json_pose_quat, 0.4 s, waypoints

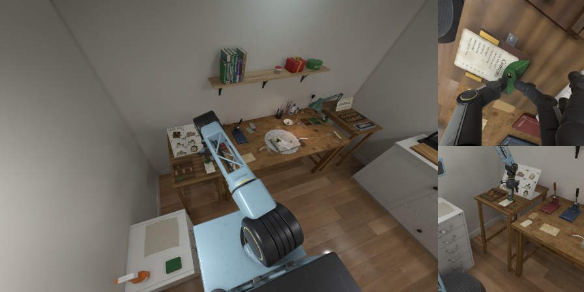R 824 25 918, 0 -1 -100, 90 45 0, 13, tips 0 -20 176, 30 115 164, 0 16 178, -30 115 165. Base. Camera 15 180 2043, 63 -20 -75, -30 -95 0
{"arm": {"position": [0.824, 0.025, 0.918], "rotation": [0.004, 0.527, 0.850, -0.004], "gripper": 0.013, "thumb": [0.000, -0.020, 0.176], "index": [0.030, 0.115, 0.164], "middle": [0.000, 0.016, 0.178], "ring": [-0.030, 0.115, 0.165]}, "base": [0.000, 0.000, 0.000]}

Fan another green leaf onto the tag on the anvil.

{"arm": {"position": [0.825, 0.026, 0.912], "gripper": 0.000, "thumb": [0.000, -0.019, 0.176], "middle": [0.000, 0.013, 0.177]}}
